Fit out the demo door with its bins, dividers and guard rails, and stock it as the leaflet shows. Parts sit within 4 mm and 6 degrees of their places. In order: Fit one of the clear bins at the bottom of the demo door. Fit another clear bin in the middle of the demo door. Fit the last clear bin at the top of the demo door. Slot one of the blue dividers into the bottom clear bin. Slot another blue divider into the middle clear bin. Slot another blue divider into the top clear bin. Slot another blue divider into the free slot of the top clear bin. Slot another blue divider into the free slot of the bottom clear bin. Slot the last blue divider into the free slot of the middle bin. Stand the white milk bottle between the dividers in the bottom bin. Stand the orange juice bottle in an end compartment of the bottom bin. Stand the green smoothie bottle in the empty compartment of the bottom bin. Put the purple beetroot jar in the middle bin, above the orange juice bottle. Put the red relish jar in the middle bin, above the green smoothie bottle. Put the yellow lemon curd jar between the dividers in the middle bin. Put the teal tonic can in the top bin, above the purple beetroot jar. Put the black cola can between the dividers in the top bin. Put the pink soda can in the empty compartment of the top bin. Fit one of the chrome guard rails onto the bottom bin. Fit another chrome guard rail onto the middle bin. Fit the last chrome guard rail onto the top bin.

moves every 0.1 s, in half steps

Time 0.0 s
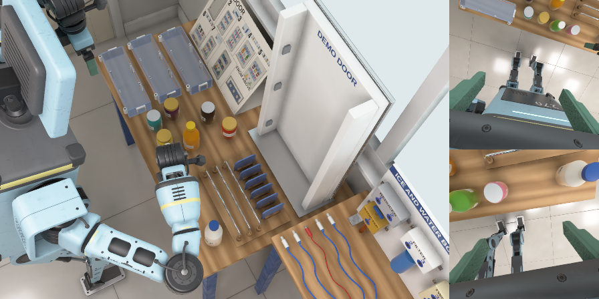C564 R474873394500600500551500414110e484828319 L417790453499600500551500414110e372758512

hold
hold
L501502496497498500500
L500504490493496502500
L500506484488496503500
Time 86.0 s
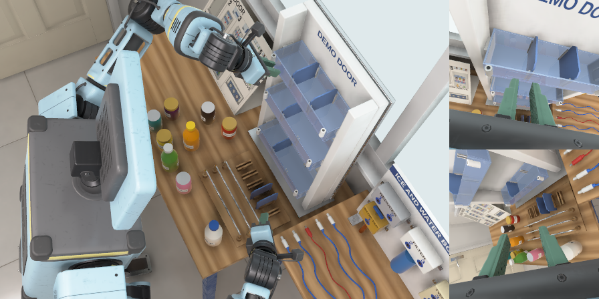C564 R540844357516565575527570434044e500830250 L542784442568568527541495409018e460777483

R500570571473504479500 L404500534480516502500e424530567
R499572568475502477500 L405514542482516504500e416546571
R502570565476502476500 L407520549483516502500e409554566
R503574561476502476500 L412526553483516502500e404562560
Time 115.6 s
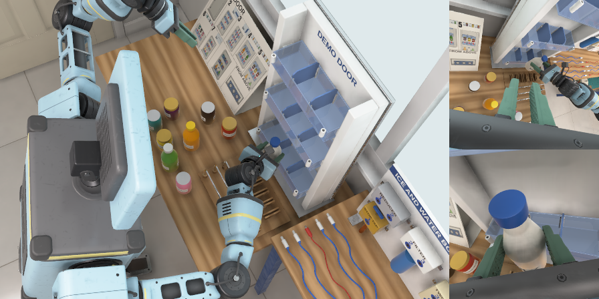C564 R554878428554553565577499436054e512845318 L489802476568570478509463408018e396815507

R518500509
R535500517
R545500523
R551500525
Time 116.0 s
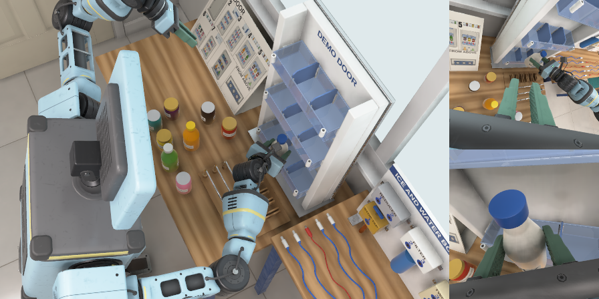C564 R559878431554553565577499436054e512843323 L489802476568570478509463408018e396815507

R550504524
R545510523
R533520516
R519530508e489502527
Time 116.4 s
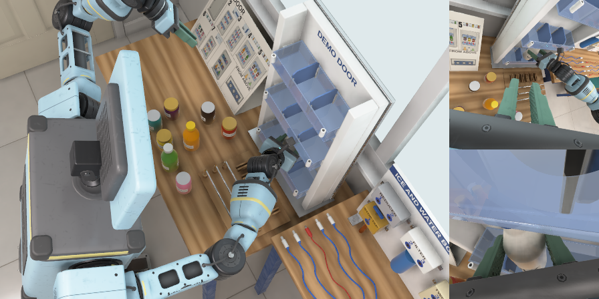C564 R570880437554553565577499436054e509841332 L489802476568570478509463408018e396815507

R509544502e488512518
R502548501501496498500e487518513
R500546500500494500500e488520511
R500538500500496500500e490514510
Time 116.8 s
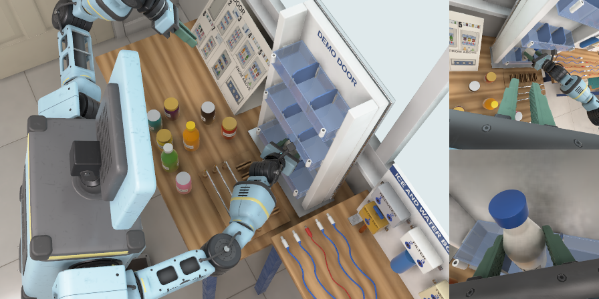C564 R572891437553553566579499438054e506844336 L489802476568570478509463408018e396815507

R498524499500498500500
R498508499500498500511
R500502500
R500502500
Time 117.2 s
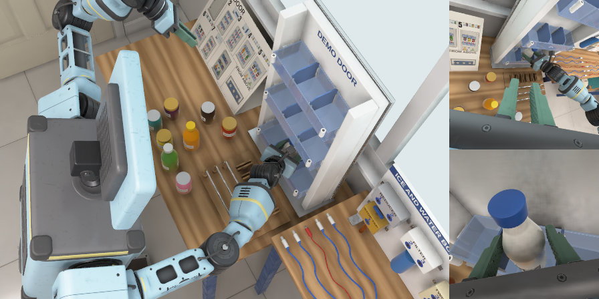C564 R572894437552553567579499439065e505845337 L489802476568570478509463408018e396815507

hold
hold
hold
R488488483 L506518499501508498540
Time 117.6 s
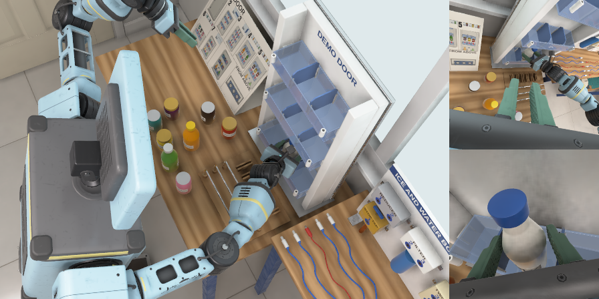C564 R572894437552553567579499439065e505845337 L489802476568570478509463408018e397815507

R475474465 L511538499502518497540
R469466452 L515554494504528495540
R467462446500500503500 L516564492504534495540
R469458430498502506500 L515570494504536495529
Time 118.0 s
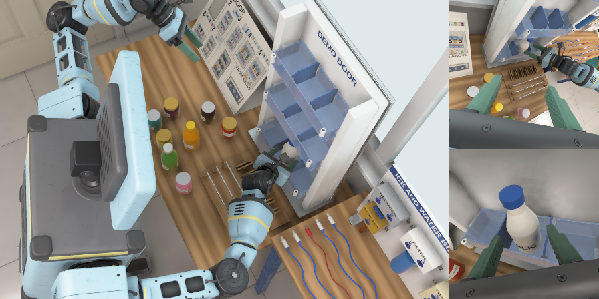C564 R564886426552554567579500439065e511846320 L492815475563569464486465407072e392818506

R471456414497504508500 L515570494504536495500
R476458405497506510500e518478400 L512570494505536497500e502510501
R480460400497506510500e513472400 L511570493505536497500
R485460399497506510500e506472403 L509570495504536495500
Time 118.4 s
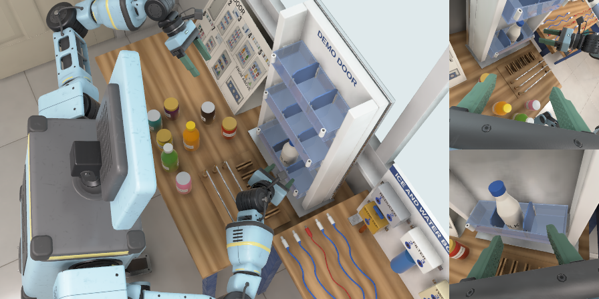C564 R558876404551558563576504436065e515842298 L494831473553568450459468414080e392819506

R487462398500506510500e499472402 L507574495504538495500
R488464399500506510500e492470404 L503572492505536494500
R491464399500506510500e485470406 L501572493503536492500
R494464395500508510500e478468406 L499574494503536492500
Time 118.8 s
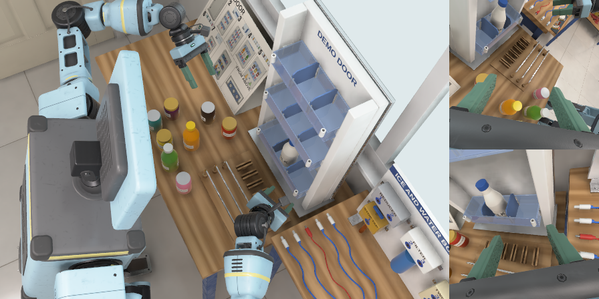C564 R555868382550562561573509432065e513836277 L495848472540567437435472429080e395819507

R496464395501508508500e471468408 L498576496505534491500
R498466396501508508500e464468410 L495576496503534490500
R498468394503508510500e457470412 L492576494503536490500
R501466396503510510500e453470417 L489574494503536490500
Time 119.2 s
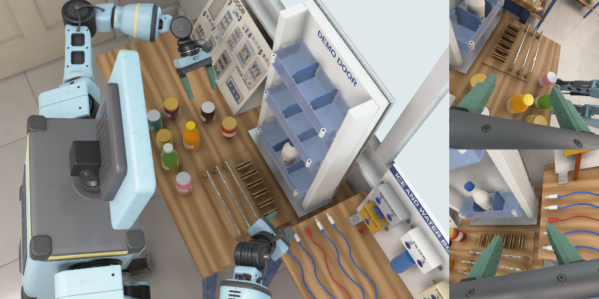C564 R554861359550564559567515427065e505830257 L493864470527565429417479449080e401818508

R501470399503510510500e450472422 L488578496503536490500
R501474414502508507500e453476437 L487578494502536488500
R501480434501508506500 L484578495500534487500
R502488466 L481578495500534487500
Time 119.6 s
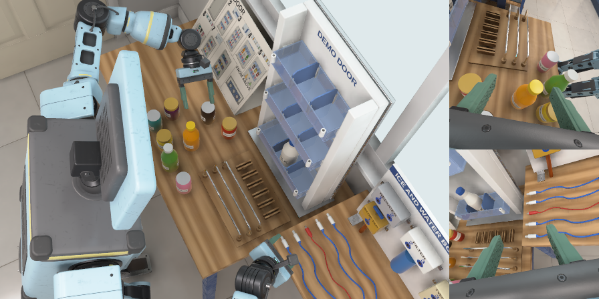C564 R554855342550566556561519423065e495824243 L490882469513563424405487473080e409818509

L479580494503534487500
R503500500 L478582493503534487500
L478578493502534488500
R500500500502500501500 L481566492502530491500
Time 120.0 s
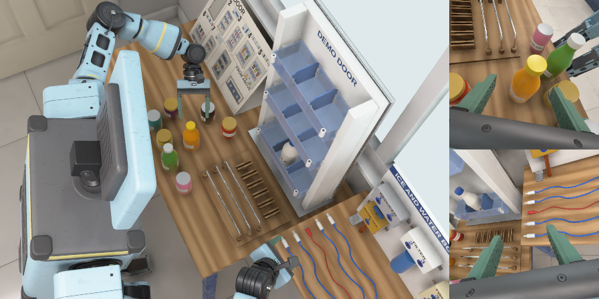C564 R554855341550566556561519423065e494824242 L485899468499563422400496499080e420821508

L485550493502522494500
L490528497501512496500
hold
hold
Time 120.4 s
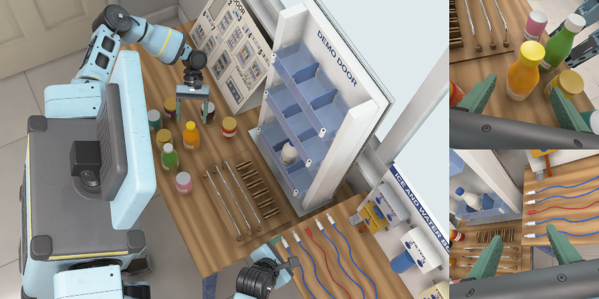C564 R554855342550566557561520423065e494824242 L483904467494563423400499506080e424823508

hold
L503510487500502500500
L501522473500504500500
L499528466500506500500
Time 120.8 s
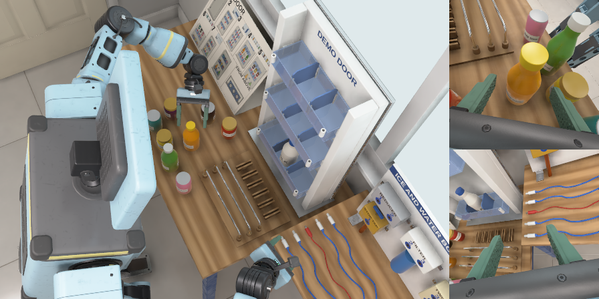C564 R554855342550566557561520423065e494824242 L483907463493563423400499508080e426824507

L498530468
R500500500 L498528468500502500500e511518496
L497526472e508518496
L498516483e504510498
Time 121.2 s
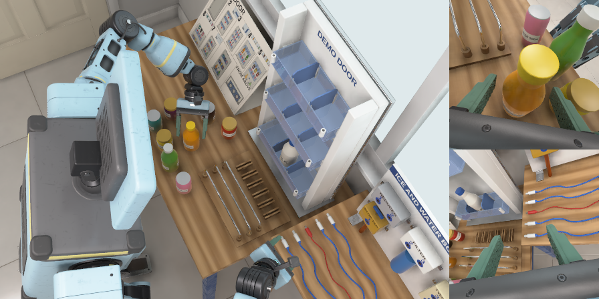C564 R554855342550566557561520423065e494824242 L482913457491563423401499510080e429827506

hold
hold
L500500500500500500460
L500500500500500500460
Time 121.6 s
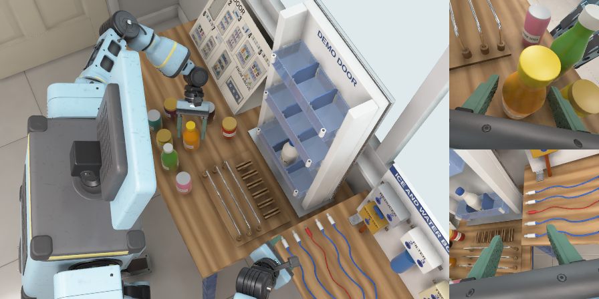C564 R554855342550566557561520423065e494824242 L482913456491563423401499510066e429828506

L500500500500500500460
L500500500500500500460
L500500500500500500490
L500500500500500500490
L500500500500500500490
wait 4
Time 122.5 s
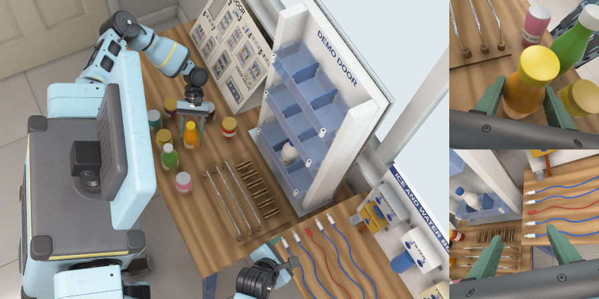C564 R554855342550566557561520423065e494824242 L483913456492563423401499510054e429828506

L502480501500496500500
L503460500500492500500
L507440498500480500500
L511430496500468500500
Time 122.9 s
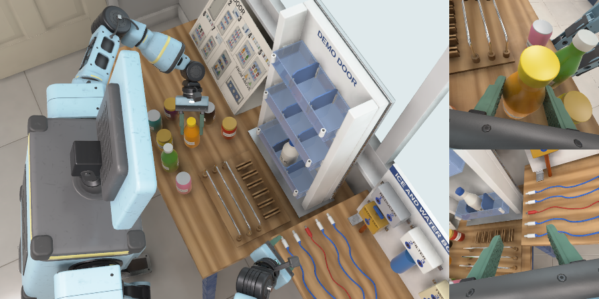C564 R554855342550566557561520423065e494824242 L484904456500564423400499499054e423825508

L517430495498464499500
L519434492498464499500
L521438489500462500500
L524444486500462500500
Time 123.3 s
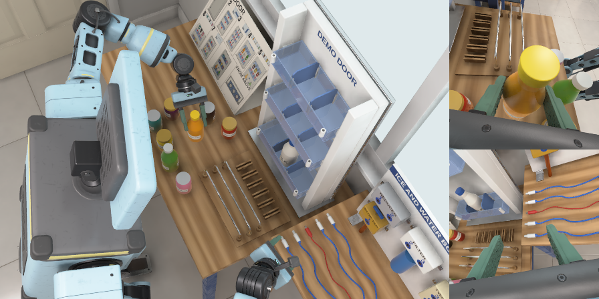C564 R554855342550566557561520423065e494824242 L488891454520564426404499474054e409820509

L527450485498462499500
L530454485497462500500
L531460484499462502500
L532466482500462500500
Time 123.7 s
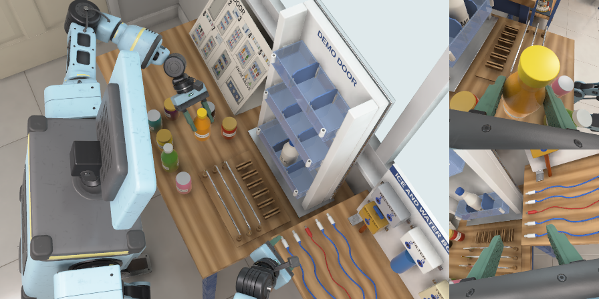C564 R554855342550566557561520423065e494824242 L494882451540564435415499447054e403819508

L532470482500464500500
L532474485500466500500
L532480485500468500500
L530484485499470502500
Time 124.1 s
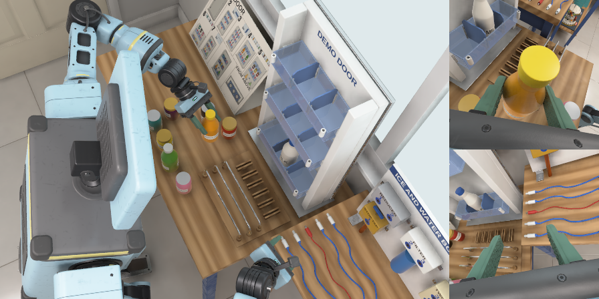C564 R554855342550566557561520423065e494824242 L502876447557565450434500425054e404818508

L530486485499470502500
L531488486500470500500
L531492489498470499500
L534494489498468499500
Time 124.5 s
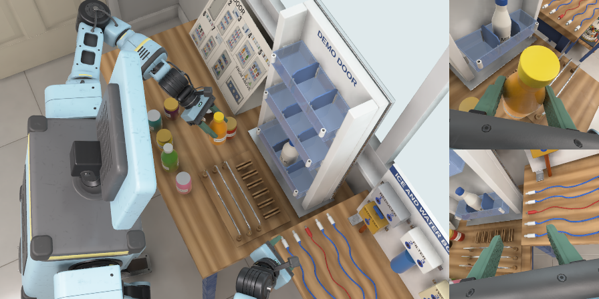C564 R554855342550566557561520423065e494824242 L509874444567565464453500412054e410819509

L539494490500464500500
L543496491500462500500
L545500492500462500500
L545502495498462499500e580514486
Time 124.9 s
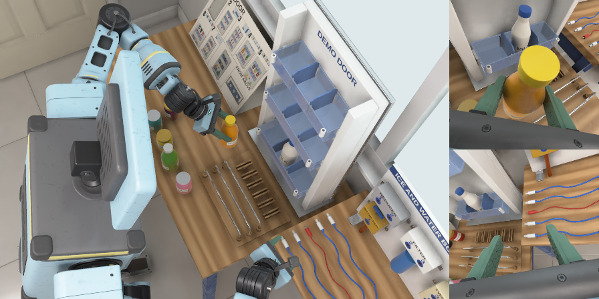C564 R554855342550566557561519423065e494824242 L519874442575565485480500402054e425822508

L545504498498460499500e579516484
L544508502500460500500e579518478
L542510505500462500500e574518474
L541512509500464500500e568518472
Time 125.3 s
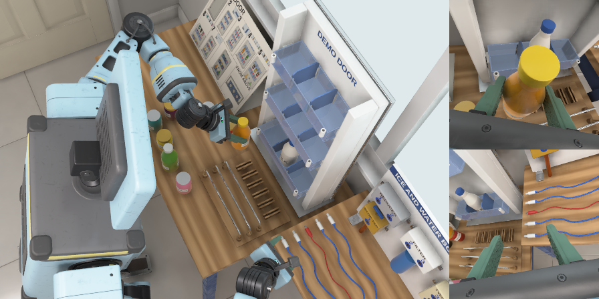C564 R554855342550566557561520423065e494824242 L529875443576564507509500400054e442826503

L543514514500462500500e566516471
L542512518500462500500
L538512520500466500500
L535512520500474500500
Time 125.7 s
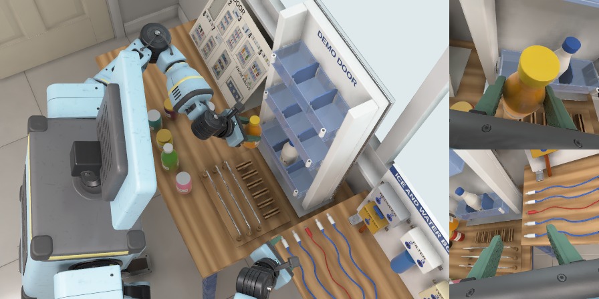C564 R554855341550566557561520423065e494824242 L538879446571564528536501407054e456830496

L534508519500486500500
L523504513
hold
L500500500
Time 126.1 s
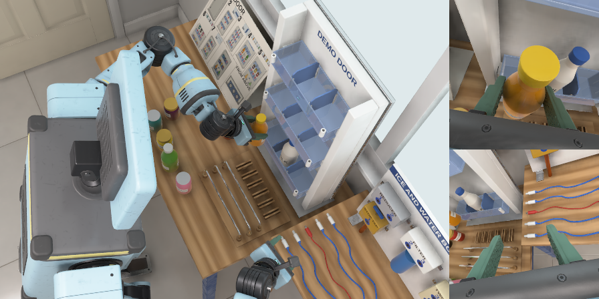C564 R554855342550566557561520423065e494824242 L542880449570564530539501408054e459831494

hold
L500500500
L513498506
L533498516
L549498526
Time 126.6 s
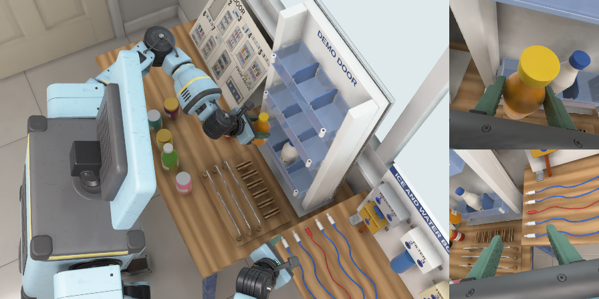C564 R554855342550566557561520423065e494824242 L545880450570564530539501408054e459831494

L556500529501500498500e515492491
L553504527e517494488
L547510524e514502488
L535522517500500497500e512510489
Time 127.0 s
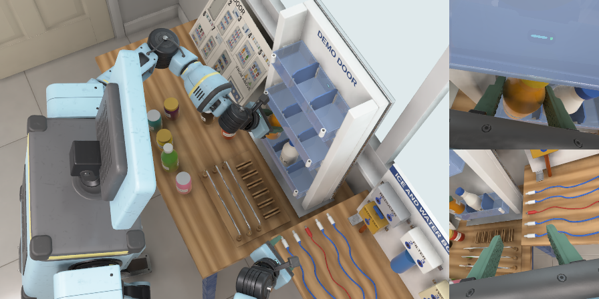C564 R554855341550566557561520423065e494824242 L557881456570564531539501408054e463830491

L518536509e507516491
L505536504500496500500
L502522501500488500500
L500510503500478500500
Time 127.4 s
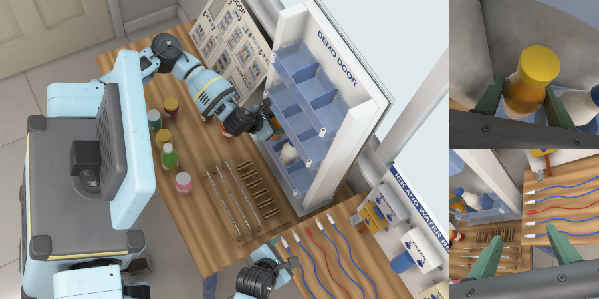C564 R554855342550566557561520423065e494824242 L560888458570563533542501409054e465833489

L499512502500470500500
L499512502500464500500
L499510502500462500500
L496510502500464500500
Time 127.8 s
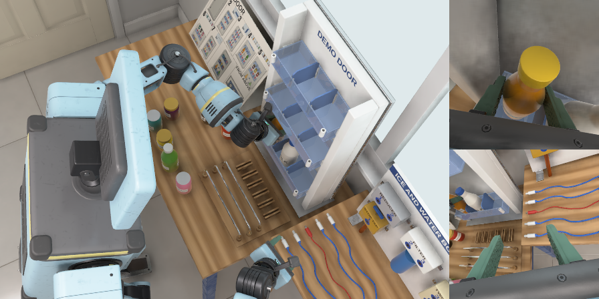C564 R554855342550566557561520423065e494824242 L559891458559563550565501424054e471838481

L496510502500464500500e534510460
L496508502501464498500e534508458
L497508500501464498500e531512458
L498510499500472500500
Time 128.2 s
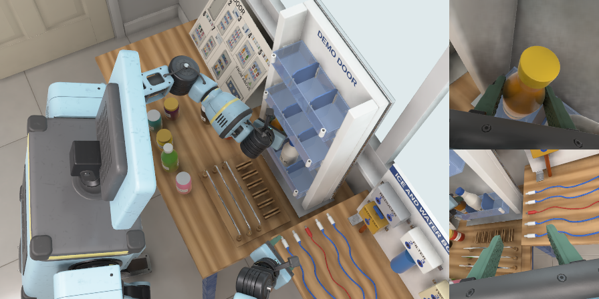C564 R554855342550566557561519423065e494824242 L559893459543563565583500445054e478840472

L498514499500482500500
L499508502500492500500
L497506500500498500511
L500504500500500500500
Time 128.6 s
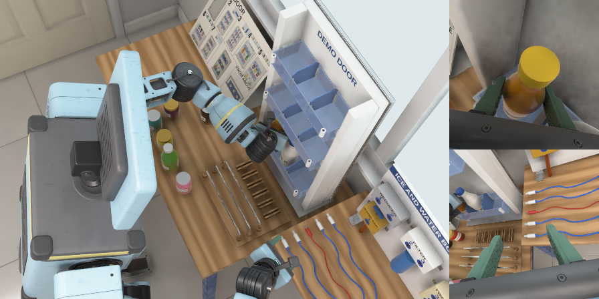C564 R554855342550566557561520423065e494824242 L558895459537563569588501452058e480842469

hold
hold
hold
hold
L491484483
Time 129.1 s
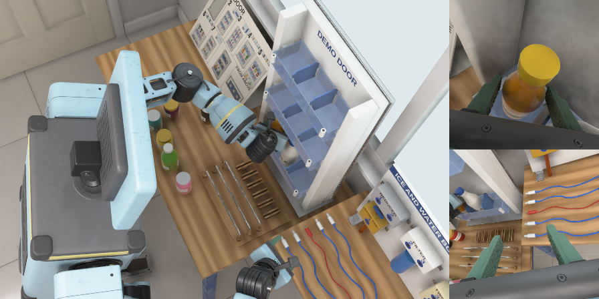C564 R554855342550566557561520423065e494824242 L559895459537563568588501452065e480842469

L483468466
L478458454
L471454449501500498500
L463450450502506491500e499484507
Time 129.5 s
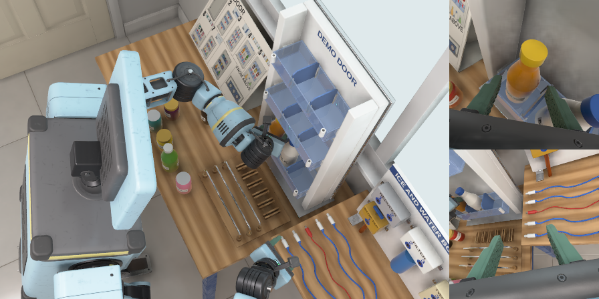C564 R554855342550566557561520423065e494824242 L553887450537562568588500452065e481840468

L455452454500510484515e491484521
L446462465499514479500
L445472477500518474500
L444478487500520472500
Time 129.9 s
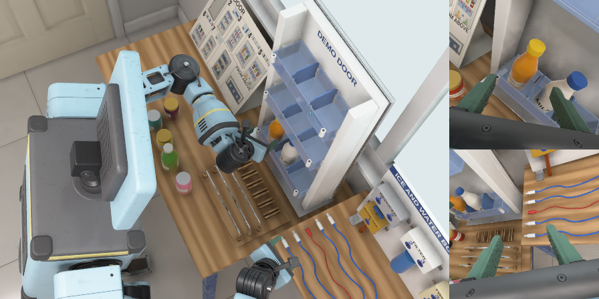C564 R554855341550566557561520423065e494824242 L544879442552557564582489444080e477839475

L444484494501518470500
L444488497501518470500e459502542
L443492498501520470500e456500542
L445496502501520470500e452504541
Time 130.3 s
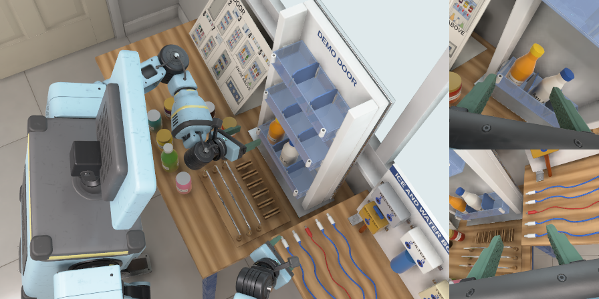C564 R554855341550566557561520423065e494824242 L530875440575540553566469431080e467839485

L442500505502520471500e448508540
L439500506502522471500e443508539
L437502506501522470500e439508538
L433504508501522470500e430512537
